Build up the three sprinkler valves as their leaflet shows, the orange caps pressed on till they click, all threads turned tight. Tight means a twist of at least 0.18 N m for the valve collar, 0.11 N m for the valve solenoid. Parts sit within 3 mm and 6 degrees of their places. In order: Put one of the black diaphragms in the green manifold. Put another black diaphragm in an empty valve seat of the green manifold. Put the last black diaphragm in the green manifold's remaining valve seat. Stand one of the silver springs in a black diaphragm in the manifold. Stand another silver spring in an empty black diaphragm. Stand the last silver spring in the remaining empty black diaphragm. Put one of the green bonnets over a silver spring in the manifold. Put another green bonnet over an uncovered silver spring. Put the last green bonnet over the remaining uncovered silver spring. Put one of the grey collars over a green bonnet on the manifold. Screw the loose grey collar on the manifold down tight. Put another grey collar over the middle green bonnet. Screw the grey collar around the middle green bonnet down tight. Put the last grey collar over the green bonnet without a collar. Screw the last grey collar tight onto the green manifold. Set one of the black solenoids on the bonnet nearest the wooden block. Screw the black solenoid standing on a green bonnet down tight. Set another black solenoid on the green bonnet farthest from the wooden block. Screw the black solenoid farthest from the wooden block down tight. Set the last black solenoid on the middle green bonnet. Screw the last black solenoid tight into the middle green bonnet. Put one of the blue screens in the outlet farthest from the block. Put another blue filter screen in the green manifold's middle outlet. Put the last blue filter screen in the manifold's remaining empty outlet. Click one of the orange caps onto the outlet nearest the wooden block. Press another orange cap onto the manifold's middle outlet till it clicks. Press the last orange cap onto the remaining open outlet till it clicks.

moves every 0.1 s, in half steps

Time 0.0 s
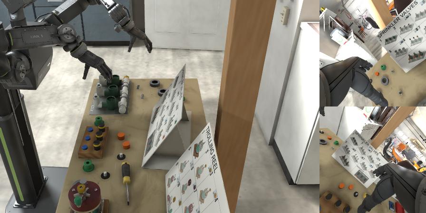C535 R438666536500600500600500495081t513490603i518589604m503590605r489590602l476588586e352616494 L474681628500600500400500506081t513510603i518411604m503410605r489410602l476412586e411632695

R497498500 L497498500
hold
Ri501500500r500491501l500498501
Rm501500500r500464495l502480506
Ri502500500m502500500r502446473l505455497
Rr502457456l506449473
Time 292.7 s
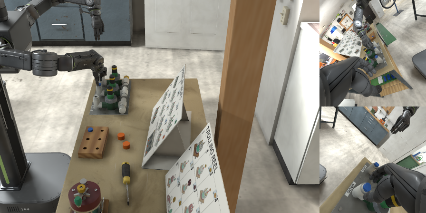C535 R419726633500600500503500600038t513514605i520565606m505565605r492535550l482533545e384658549 L408700713500600500472500596032t513483605i520439605m506439605r491466555l482468550e337659767

R499464407500502500500r500499504
R499476383r500499504l500500501e442500423
R499488370l500500501
R499494366l500500501
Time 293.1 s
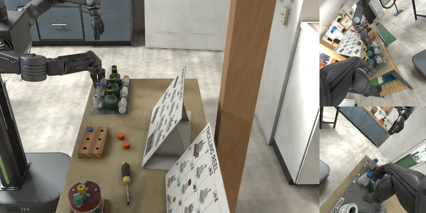C535 R419721617500600500504500600041t513512605i520566605m505566605r492534555l482533547e376658538 L408700713500600500472500596032t513483605i520439605m506439605r491466555l482468550e337659767

R501500364l500500501
R501506364l501500502
R501510364e441518449
R499512363e443514456 Le500500500
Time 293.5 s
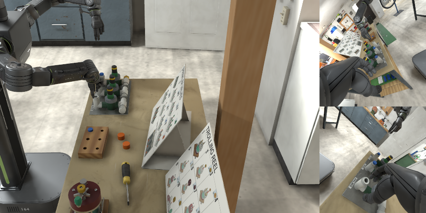C535 R420722595500600501504499600041t513512605i520566605m505566605r492534555l482533549e365661527 L408700713500600500472500596032t513483605i520439605m506439605r491466555l482468550e337659767

R501514364499502502500l500500501e444510461
R499518366
R499522366
R498528367
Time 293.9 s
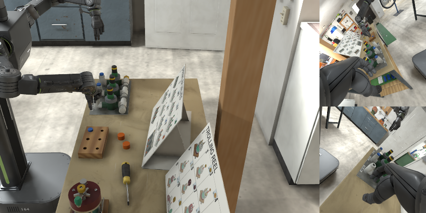C535 R420724574500600501505499600041t513512605i520566605m505566605r492534555l482533550e356664521 L408700713501600500472500596032t513483605i520439605m506439605r491466555l482468550e337659767

R499536373
R500540386
R498542414
R497536446498502499500
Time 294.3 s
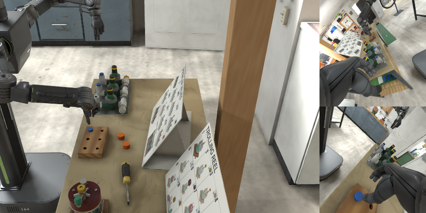C535 R421730556499600501505499600041t513512605i520566605m505566605r492534555l482533550e353667519 L408700713501600500472500596032t513483605i520439605m506439605r491466555l482468550e337659767

R497524473e503502500
R498512489
hold
hold
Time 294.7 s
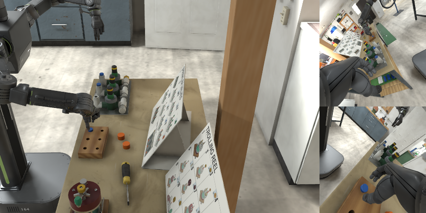C535 R421733552500600500506500600041t513512605i520566605m505566605r492534555l482533550e352667519 L408700713500600500472500596032t513483605i520439605m506439605r491466555l482468550e337659767

hold
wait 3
R498498503
hold
hold
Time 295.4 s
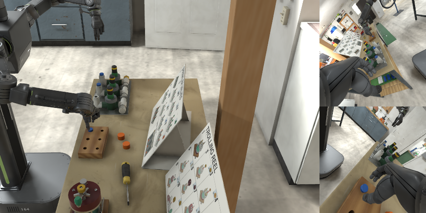C535 R421734552500600500506500600041t513512605i520566605m505566605r492534555l482533550e353667519 L408700713500600500472500596032t513483605i520439605m506439605r491466555l482468550e337659767

hold
hold
R497510500t500505500i500495500m500495500
R494522501
R494534501t500506500i500495500m500495500
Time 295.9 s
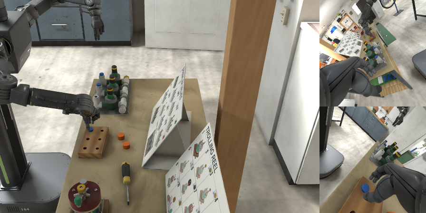C535 R420736552500600500506500600033t513516605i520562606m505562605r492534555l482533550e353668519 L408700713500600500472500596032t513483605i520439605m506439605r491466555l482468550e337659767

R497538500t500506500i500494500m500495500
R497530500t500506500i500494500m500495500
Rt500506500i500494500m500495500
R497506500t500506500i500494500m500495500
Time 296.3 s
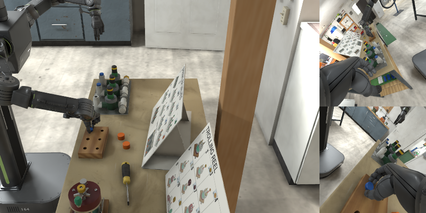C535 R420740552500600500506500600021t513522605i520555606m505556605r492534555l482533550e354669520 L408700713500600500472500596032t513483605i520439605m506439605r491466555l482468550e337659767

Rt499507499i500494500m500495500
Rt500508499i500498500m500494500
Rt500506498i500497499m500498499
Rt501512497i499495498m500496498r500500499l500500499
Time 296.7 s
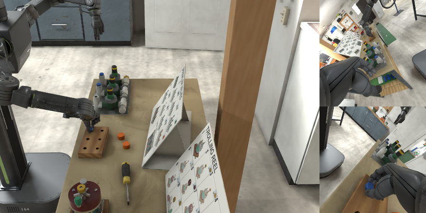C535 R420740553500600500506500600018t513523605i520553606m505554606r492534555l482533550e354669520 L408700713500600500472500596032t513483605i520439605m506439605r491466555l482468550e337659767

Rt502517494i499492497m500494496r500500497l500500498
Rt502518494i498491497m500492496l501500498
Rl501500498
Rm499493497r500500498l501500498
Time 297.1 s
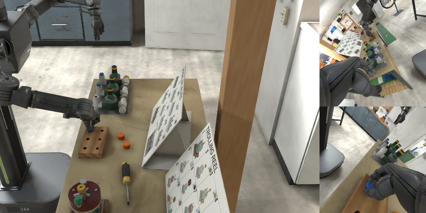C535 R420740552500600500506500600016t513525605i520553605m506554605r492533552l483533548e354669520 L408700713500600500472500596032t513483605i520439605m506439605r491466555l482468550e337659767

R497488500r500500498l500500498
R499472502
R499440502t501514496i499493498m500494498r500500498l500500498
R497414510t501512497i499494498m500495498r500500498
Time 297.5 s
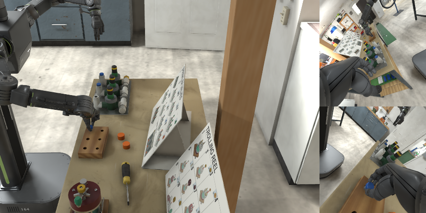C535 R420735553500600500506500600016t513525605i520553605m505554605r492533550l482533545e353669519 L408700713500600500472500596032t513483605i520439605m506439605r491466555l482468550e337659767

R498406540r500500498l500501498e494470498
R496416576t501514496i499493498m500494498r500501498e505468504
R497432609t501515496i499492498
R495448625t501514496i499493498l500501499
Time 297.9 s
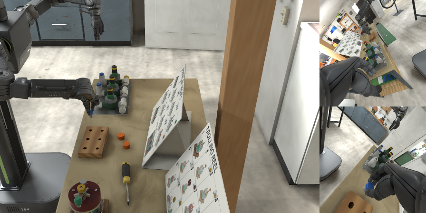C535 R420722565500600500506500600016t513525605i520553606m505554605r492534548l482534544e352664519 L408700713500600500472500596032t513483605i520439605m506439605r491466555l482468550e337659767

R495460632t501515496i499492498m500493498r499501499
R495470635t502516495i499491497m500492497
R495480638r499501499e557480537
R494488640r500501500e561480542
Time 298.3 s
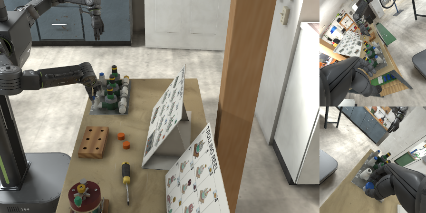C535 R420717586500600499506501600015t513525605i521552605m505554605r491535547l482535543e359661523 L408700713500600500472500596032t513483605i520439605m506439605r491466555l482468550e337659767

R493502634e563484546
R493514621e564488552
R494524590
R496528556
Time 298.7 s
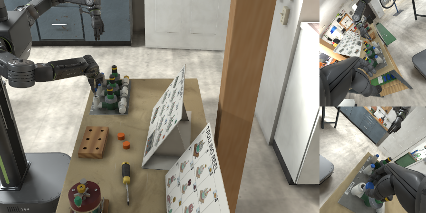C535 R419720604500600499506501600015t513525605i521552605m505554605r492536547l482535543e368658530 L408700713500600500472500596032t513483605i520439605m506439605r491466555l482468550e337659767

R497522528
Rt502514496i498493498m500494498r500501499
Rt501512497i498494498
hold
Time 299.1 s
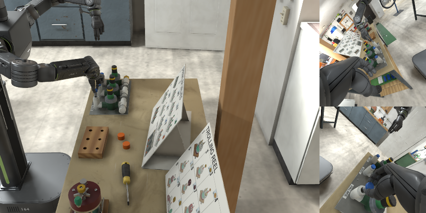C535 R419722606500600500506500600016t513525605i520553606m505554605r492536547l482535543e370659532 L408700713501600500472500596032t513483605i520439605m506439605r491466555l482468550e337659767

hold
Rm500495498
R498502499
R498504499
R498508499
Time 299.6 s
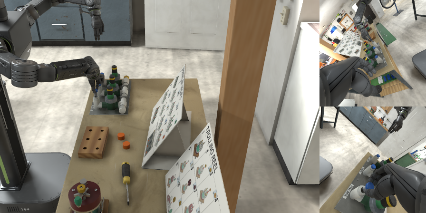C535 R419722607500600500506500600016t512524605i520552605m505554605r492536547l482535543e370659532 L408700713500600500472500596032t513483605i520439605m506439605r491466555l482468550e337659767

R498510499
R498514499
R498514499
R498514499
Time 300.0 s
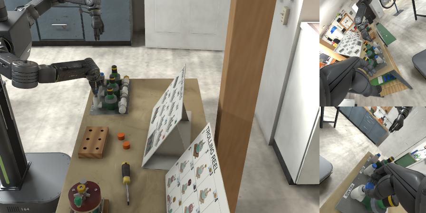C535 R419724607500600500506500600016t512524605i520552605m505554605r492536547l482535543e371660532 L408700713500600500472500596032t513483605i520439605m506439605r491466555l482468550e337659767

R498514499
R497514500
R497514500
R497514500
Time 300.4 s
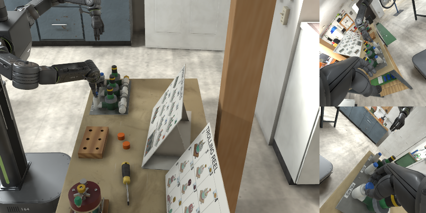C535 R419727607500600500506500600016t512524605i520552605m505554605r492536547l482535543e371661532 L408700713500600500472500596032t513483605i520439605m506439605r491466555l482468550e337659767

R498514499
R498514499
R498514499
hold
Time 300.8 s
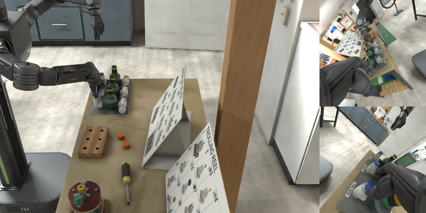C535 R419729607500600500506500600016t512524605i520552605m505554605r492536547l482535543e371663533 L408700713500600500472500596032t513483605i520439605m506439605r491466555l482468550e337659767

hold
R497502500
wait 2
R498500499500496500500t501506498i500497499m500497499
R498500499500494500500t500501500i500501500m500500501
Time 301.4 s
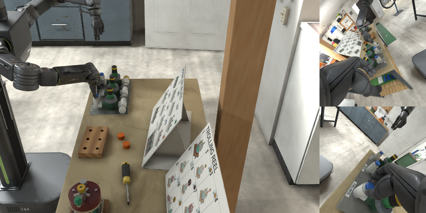C535 R419730607500600500505500600017t513524605i520553605m505554605r492536547l482535543e371663533 L408700713500600500472500596032t513483605i520439605m506439605r491466555l482468550e337659767

Rt500499500m500501500
Rt500499500i500502500m500502500
R498496499t500498500i500502500m500502500
R498492499500502500500t500497500i500503500m500503500
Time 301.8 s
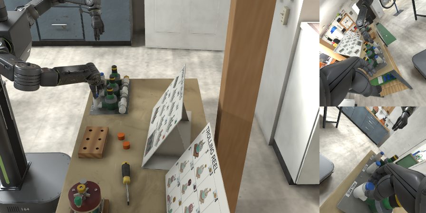C535 R419730607500600500503500600021t512522605i520555605m505556606r492536547l482535543e372663533 L408700713500600500472500596032t513483605i520439605m506439605r491466555l482468550e337659767

R497480500500516500500t500492500i500508500m500508500r500499503l500500501
R495468494500532500500t500488500i500513500m500513500l500498504
R484462468500544500500t500488500i500513500m500512500r500498506e456466465
R474460434500548500500r500500504l500499502e429470445
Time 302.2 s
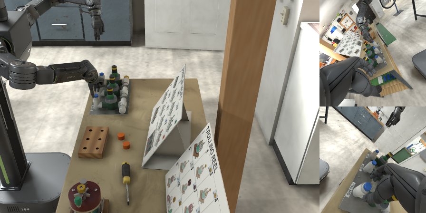C535 R418725604500600500520500598046t512510605i520568606m505569606r492534551l482533547e369660530 L408700713500600500472500596032t513483605i520439605m506439605r491466555l482468550e337659767

R483470401500550500500r500500503l500500501e415482440
R505484378500550500500r500500502l501500501e417500444
R530498368500550500500e430512456
R548506367500550500500l500500501e448514469
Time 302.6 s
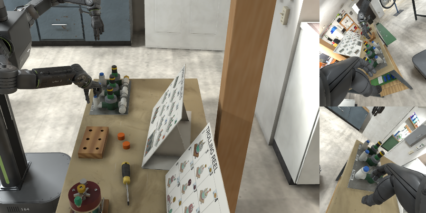C535 R420722586500600500546500589051t512507605i520570605m505571606r492535554l482533548e355659521 L408700713501600500472500596032t513483605i520439605m506439605r491466555l482468550e337659767

R560514368499552502500r500500501l500500501e467514481
R566518370499552502500l500500501e478510489
R572522372498552499500l500500501e497508498
R577524375498550499500r500499501l500500502
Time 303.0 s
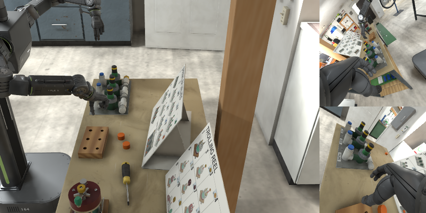C535 R431725565499600501569500572051t512507605i520570605m505571606r492535555l482533549e351661519 L408700713501600500472500596032t513483605i520439605m506439605r491466555l482468550e337659767

R583526380498550499500
R585530384498552499500
R592534389498552499500
R594538395497552498500
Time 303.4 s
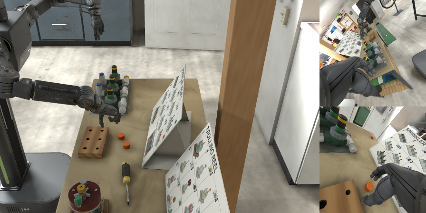C535 R445731547499600501586500550051t512507605i520570605m505571606r492534556l482533550e355663521 L408700713501600500472500596032t513483605i520439605m506439605r491466555l482468550e337659767

R596542407497552498500
R594544420497552498500e580526554
R577538442497552498500
R556528464497548498500
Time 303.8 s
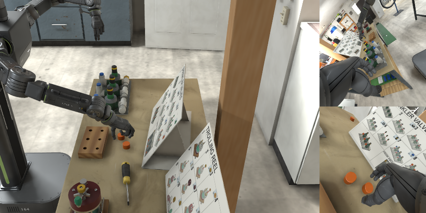C535 R459737534499600501597501524051t512507605i520570605m505571606r492534556l482533550e366667528 L408700713500600500472500596032t513483605i520439605m506439605r491466555l482468550e337659767

R535516483497536498500
Re518506516 Le503502500
hold
hold
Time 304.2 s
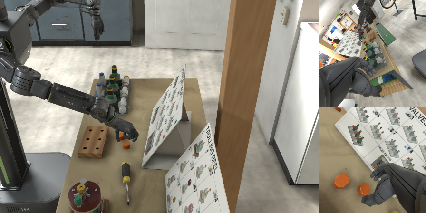C535 R462739533500600500599500512051t512507605i520570605m505571606r492534556l482533550e370667531 L408700713501600500472500596032t513483605i520439605m506439605r491466555l482468550e336659767

hold
hold
R497506500i500497500m501497500
R496514499t500502500i500495500m501495500
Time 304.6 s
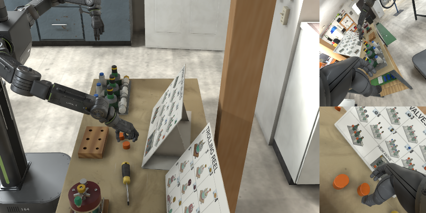C535 R462739533500600500599500512049t512507605i520569605m505569606r492534556l482533550e370667531 L408700713500600500472500596032t513483605i520439605m506439605r491466555l482468550e337659767

R496522499m500495500
R496526499i500495500m500494500
R497528500t500502500i500495500m500494500
R496528502i500495500m500494500
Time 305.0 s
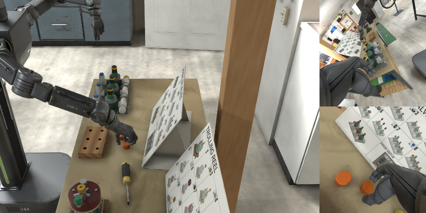C535 R462744533500600500599500512040t512509605i520563605m505562606r492534556l482533550e371670532 L408700713500600500472500596032t513483605i520439605m506439605r491466555l482468550e337659767

R497520500t500502500i500495500m500494500
Rt500503500i500495500m500494500
Rt500504500i500495500m500494500
Rt500505500i500494500m500494500
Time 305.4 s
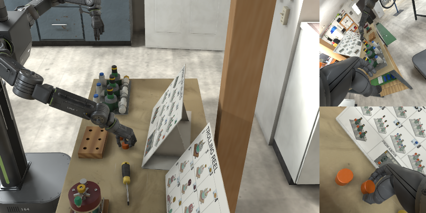C535 R462746533500600500599500512030t513513605i520556606m505554606r492534556l482533550e371672532 L408700713500600500472500596032t513483605i520439605m506439605r491466555l482468550e337659767

Rt500507500i500494500m500494500
Rt500504500i500494500m500494500
Rt500506499i500498499m500497499
Rt501514497i499495498m500495497r500500498l500500498
